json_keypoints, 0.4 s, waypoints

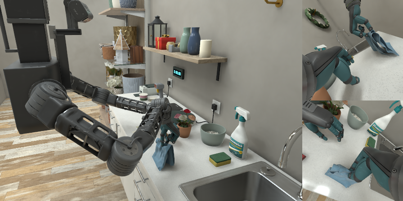R 536 -171 1015, -32 0 -95, 95 -7 -32, 1, tips 14 28 124, 18 43 123, 6 45 63, -10 43 55. L 626 -43 966, 17 -48 -86, -27 82 -51, 52, tips 15 -13 124, 21 -81 125, 4 -81 126, -13 -81 121. Base. Camera 134 -1006 1571, 34 88 -33, 93 -36 0
{"right": {"points": [574.0, -170.9, 1128.4, 526.1, -170.3, 1017.9, 545.7, -171.9, 1011.4], "thumb": [13.9, 28.2, 123.9], "index": [18.0, 43.0, 122.8], "middle": [6.5, 44.8, 62.6], "ring": [-10.4, 43.1, 55.5]}, "left": {"points": [606.0, 14.7, 1069.9, 616.2, -12.9, 948.0, 635.8, -72.3, 984.7], "thumb": [14.9, -13.1, 124.5], "index": [20.7, -80.6, 125.3], "middle": [3.7, -80.5, 125.7], "ring": [-12.7, -81.1, 121.4]}, "base": [0.0, 0.0, 0.000]}

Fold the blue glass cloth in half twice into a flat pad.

{"right": {"points": [564.4, -171.3, 1136.7, 524.3, -170.4, 1023.2, 543.7, -171.7, 1018.1], "thumb": [17.0, 45.5, 118.9], "index": [20.0, 31.0, 117.1], "middle": [6.4, 44.6, 63.2], "ring": [-10.4, 42.3, 56.1]}, "left": {"points": [605.7, 15.4, 1069.6, 616.1, -12.4, 947.9, 635.6, -71.6, 984.5], "thumb": [14.9, -13.2, 124.5], "index": [20.7, -81.4, 125.0], "middle": [3.7, -80.7, 125.7], "ring": [-12.3, -80.4, 121.2]}, "base": [0.0, 0.6, 0.000]}
